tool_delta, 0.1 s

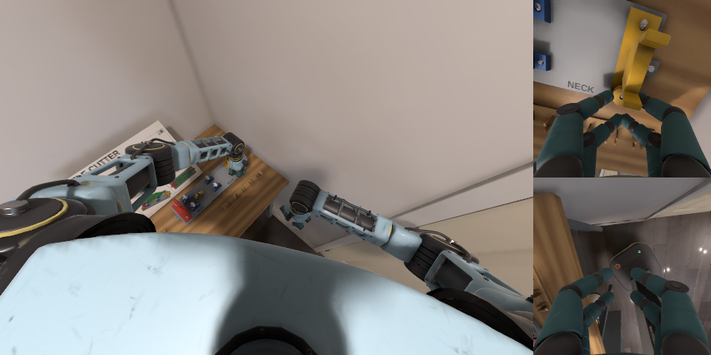R 103 673 169, 0 100 0, 68 0 -73, 22, tips 19 -19 131, 19 19 131, -19 19 131, -19 -19 131. L -129 768 415, 0 100 0, 45 0 89, 19, tips 19 17 130, 19 -18 131, -19 -5 130, -19 4 130. Base. Camera 804, 0 90 44, 100 0 0

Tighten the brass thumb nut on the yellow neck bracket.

R499500500i500500500m500500500r500500500 L500494500500500533485t500477489i500533480m500531478r500469477 B500500500
